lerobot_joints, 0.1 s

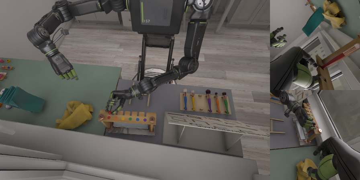R joints 71 75 -57 93 107 -74 -35, 474 -370 293, 0 0 -100, 62 78 1, 22, tips 15 21 124, 15 72 125, 7 44 74, -10 40 66, -21 39 60. L joints 38 3 -53 76 47 -8 -105, 601 -157 205, 96 -27 0, 27 96 -2, 11, tips 15 -29 124, 15 -65 126, 6 -45 63, -10 -43 56, -22 -41 51. Torso joints 430. Base. Camera 819 71 871, -46 -17 -87, -20 98 -8
{"right_j1.pos": 71.3, "right_j2.pos": 74.5, "right_j3.pos": -57.4, "right_j4.pos": 93.0, "right_j5.pos": 106.7, "right_j6.pos": -73.7, "right_j7.pos": -35.3, "right_grip.pos": 23, "right_thumb_x.pos": 15.1, "right_thumb_y.pos": 21.1, "right_thumb_z.pos": 124.0, "right_index_x.pos": 15.3, "right_index_y.pos": 72.1, "right_index_z.pos": 125.3, "right_middle_x.pos": 6.5, "right_middle_y.pos": 43.6, "right_middle_z.pos": 74.0, "right_ring_x.pos": -10.1, "right_ring_y.pos": 40.2, "right_ring_z.pos": 65.8, "right_little_x.pos": -21.2, "right_little_y.pos": 39.2, "right_little_z.pos": 59.5, "left_j1.pos": 38.0, "left_j2.pos": 2.5, "left_j3.pos": -53.0, "left_j4.pos": 76.0, "left_j5.pos": 46.7, "left_j6.pos": -7.8, "left_j7.pos": -104.5, "left_grip.pos": 11, "left_thumb_x.pos": 15.2, "left_thumb_y.pos": -29.1, "left_thumb_z.pos": 124.2, "left_index_x.pos": 14.9, "left_index_y.pos": -64.6, "left_index_z.pos": 125.8, "left_middle_x.pos": 6.4, "left_middle_y.pos": -45.0, "left_middle_z.pos": 62.7, "left_ring_x.pos": -9.9, "left_ring_y.pos": -43.3, "left_ring_z.pos": 56.2, "left_little_x.pos": -21.6, "left_little_y.pos": -41.5, "left_little_z.pos": 50.8, "t1.pos": 430.3, "forward.pos": 0.0, "left.pos": 0.0, "turn_left.pos": 0.0}

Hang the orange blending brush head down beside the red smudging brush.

{"right_j1.pos": 71.3, "right_j2.pos": 74.6, "right_j3.pos": -57.4, "right_j4.pos": 93.1, "right_j5.pos": 106.7, "right_j6.pos": -73.7, "right_j7.pos": -35.3, "right_grip.pos": 23, "right_thumb_x.pos": 15.2, "right_thumb_y.pos": 21.2, "right_thumb_z.pos": 124.0, "right_index_x.pos": 15.3, "right_index_y.pos": 72.6, "right_index_z.pos": 125.2, "right_middle_x.pos": 6.5, "right_middle_y.pos": 43.9, "right_middle_z.pos": 73.6, "right_ring_x.pos": -10.2, "right_ring_y.pos": 40.1, "right_ring_z.pos": 65.8, "right_little_x.pos": -21.6, "right_little_y.pos": 39.2, "right_little_z.pos": 59.7, "left_j1.pos": 34.4, "left_j2.pos": 2.4, "left_j3.pos": -49.6, "left_j4.pos": 80.8, "left_j5.pos": 43.3, "left_j6.pos": -11.4, "left_j7.pos": -104.6, "left_grip.pos": 11, "left_thumb_x.pos": 15.2, "left_thumb_y.pos": -29.4, "left_thumb_z.pos": 124.2, "left_index_x.pos": 14.6, "left_index_y.pos": -64.3, "left_index_z.pos": 125.8, "left_middle_x.pos": 6.4, "left_middle_y.pos": -44.5, "left_middle_z.pos": 64.2, "left_ring_x.pos": -10.0, "left_ring_y.pos": -42.4, "left_ring_z.pos": 57.2, "left_little_x.pos": -21.0, "left_little_y.pos": -40.7, "left_little_z.pos": 51.3, "t1.pos": 430.3, "forward.pos": 0.0, "left.pos": 0.0, "turn_left.pos": 0.0}
